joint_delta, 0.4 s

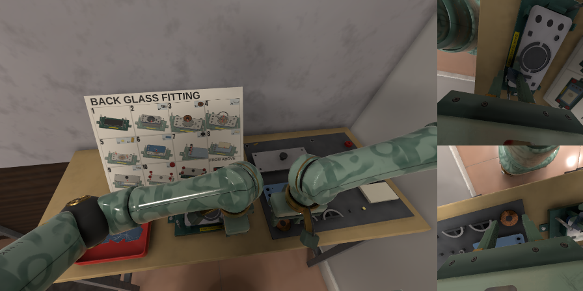R joints 94 52 -119 136 88 -83 113, 311 -205 43, 0 0 -100, 1 100 0, 50. L joints 56 2 -80 104 97 -136 55, 329 -60 43, 7 0 -100, 100 3 7, 28. Torso joints 314. Base. Head -7 49. Camera 153 -9 547, 66 -8 -75, -12 -99 0

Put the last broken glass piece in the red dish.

L499531500530503503498500 B500500500
